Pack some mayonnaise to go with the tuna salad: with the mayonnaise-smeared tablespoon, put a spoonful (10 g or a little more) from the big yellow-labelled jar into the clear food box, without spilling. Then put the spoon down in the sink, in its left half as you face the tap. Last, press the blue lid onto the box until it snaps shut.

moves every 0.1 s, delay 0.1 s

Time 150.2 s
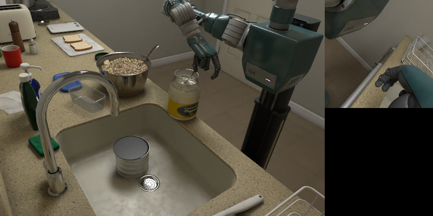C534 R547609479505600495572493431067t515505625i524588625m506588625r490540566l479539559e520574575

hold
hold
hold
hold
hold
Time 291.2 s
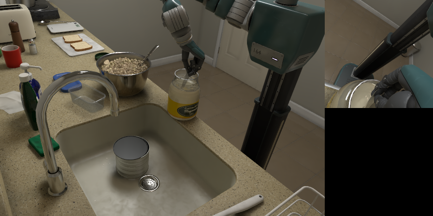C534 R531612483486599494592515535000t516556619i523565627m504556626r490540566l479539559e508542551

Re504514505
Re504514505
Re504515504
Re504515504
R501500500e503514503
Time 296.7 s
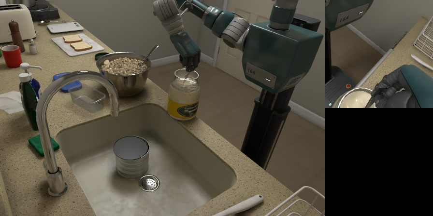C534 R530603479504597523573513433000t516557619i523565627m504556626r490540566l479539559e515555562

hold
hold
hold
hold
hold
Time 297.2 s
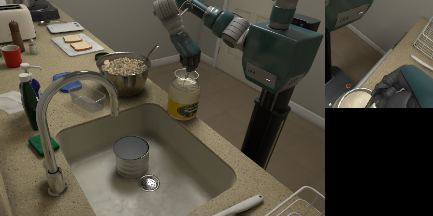C534 R531603478504597523573513433000t516557619i523565627m504556626r490540566l479539559e515555562

hold
hold
hold
hold
hold
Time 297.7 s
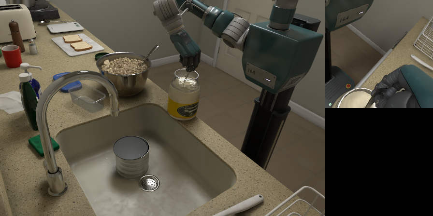C534 R531603478504597523573513433000t516557619i523565627m504556626r490540566l479539559e515555562

hold
hold
hold
hold
hold
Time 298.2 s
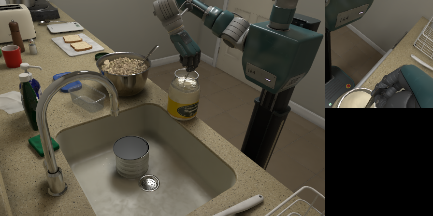C534 R531603478504597523573513433000t516557619i523565627m504556626r490540566l479539559e515555562

hold
hold
hold
hold
hold
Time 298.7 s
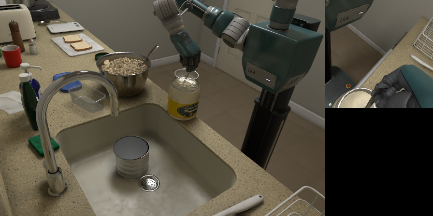C534 R531603478504597523573513433000t516557619i523565627m504556626r490540566l479539559e515555562

hold
hold
hold
hold
hold
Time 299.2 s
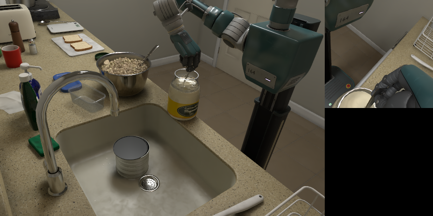C534 R531603478504597523573513433000t516557619i523565627m504556626r490540566l479539559e515555562

hold
hold
hold
hold
hold
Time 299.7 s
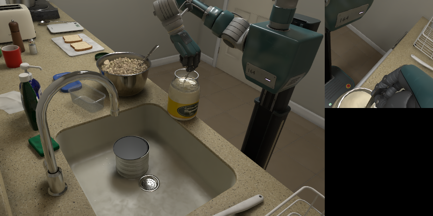C534 R531603478504597523573513433000t516557619i523565627m504556626r490540566l479539559e515555562

hold
hold
hold
hold
hold
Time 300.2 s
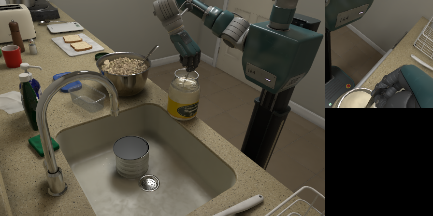C534 R531603478504597523573513433000t516557619i523565627m504556626r490540566l479539559e515555562

hold
hold
hold
hold
hold
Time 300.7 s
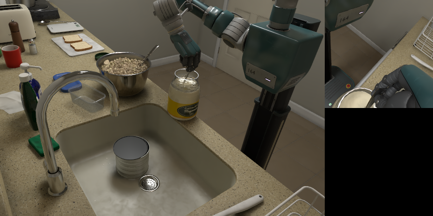C534 R531603478504597523573513433000t516557619i523565627m504556626r490540566l479539559e515555562

hold
hold
hold
R501500499501502500500
R501499499501505500500
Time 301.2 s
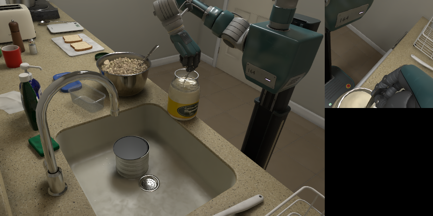C534 R531603478505597523572513432000t516557619i523565627m504556626r490540566l479539559e515555562

R500499498502508501500
R500498498502510501500
R500498497502511501500
R500499497502512500500
R500499497502512500500
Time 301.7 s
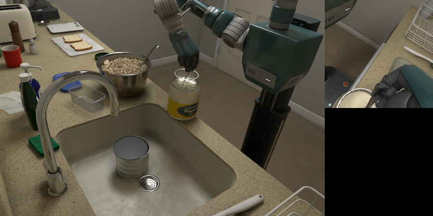C534 R530603477508596526559516421000t516557619i523565627m504556626r490540566l479539559e516555563

R500498497501512501500
R500498497501512501500
R499499497502512501500
R499499497502512500500
R499499497502512500500
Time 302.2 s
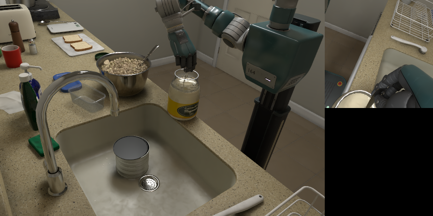C534 R529603476513596526540519410000t516557619i523565627m504556626r490540566l479539559e518555565

R500498498502512501500e501505504
R500498498502511501500
R500499497502511501500
R499499497502512501500
R500498497503512502500
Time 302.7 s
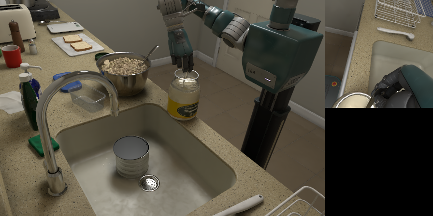C534 R528602475518595526519522404000t516557619i523565627m504556626r490540566l479539559e518556566

R501498497503511502500
R501499496503511503500
R501499496504511504500
R501499496504511505500e503489497
R502499496504510505500e503488496
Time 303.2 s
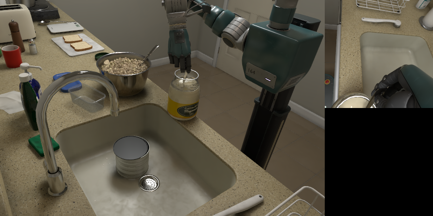C534 R528602473518594528498529404000t516557618i523565627m504556626r490540566l479539559e519552565

R502499496504510505500
R501499496504511504500
R501499496504511504500e497498494
R502500496504510505500
R504500496503509507500
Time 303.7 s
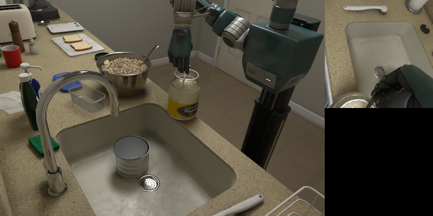C534 R528602472516594531477534409000t516557618i523565627m504556626r490540566l479539559e519547561

R506499497502508508500
R507498498502508509500
R507499498502508509500
R507499498502508509500e503488491
R508499498502507509500e499492489
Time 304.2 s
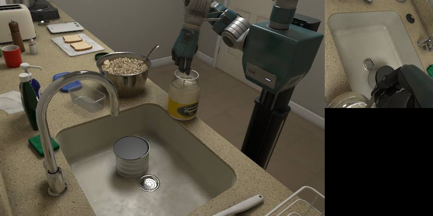C534 R530601471506594532459532415000t516557618i523565627m504556626r490540566l479539559e520540557

R508499497502507510500e500490488
R507499497502507509500
R506499498502506507500
R505499499501504505500
hold
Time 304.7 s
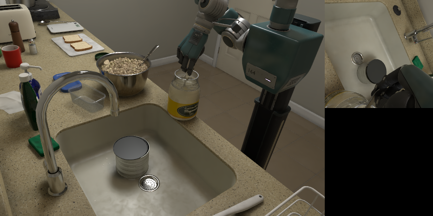C534 R532601470497594534445527421000t516557618i523565627m504556626r490540566l479539559e522534551

hold
R501499500501500500500
hold
hold
hold
